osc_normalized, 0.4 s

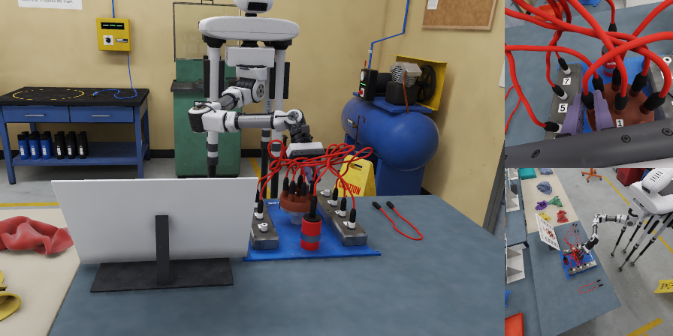R 874 120 161, 76 13 -64, 18 -98 0, 15. Base. Camera 2011 -248 605, -93 14 -33, 14 99 4

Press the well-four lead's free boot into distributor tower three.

[0.013, 0.007, -0.129, 0.000, 0.000, 0.000, 0.99, 0.000, 0.000, 0.000]
